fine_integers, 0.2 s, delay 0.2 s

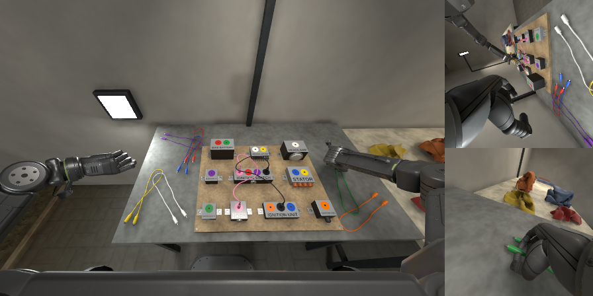R 542 -543 4, 40 -4 -92, -10 -99 0, 0, tips 15 30 89, 15 49 91, 5 37 54, -8 33 49, -18 33 44. L 420 318 217, 85 -16 -50, 19 98 0, 23, tips 14 -15 90, 13 -64 91, 5 -37 62, -8 -34 56, -18 -33 50. Base. Head 0 50. Camera 130 0 620, 64 0 -77, 0 -100 0
54189,-54274,367,30509,-1563,6404,0,1484,3031,8938,1535,4874,9084,549,3669,5385,-798,3346,4888,-1778,3295,4406,41999,31803,21738,1954,20915,-1179,2299,1368,-1482,9037,1339,-6395,9135,549,-3687,6196,-807,-3393,5553,-1782,-3296,4982,0,0,0,10,8734

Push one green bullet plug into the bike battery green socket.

54171,-54267,2495,30513,-1557,6389,0,1671,4495,8103,1836,3547,8246,549,3748,5255,-893,3511,4742,-1795,3469,4263,41985,31797,21745,1952,20906,-1179,2336,1348,-1455,9008,1308,-6394,9126,549,-3720,6191,-809,-3395,5564,-1759,-3292,4966,1,-3,1,-15,8737
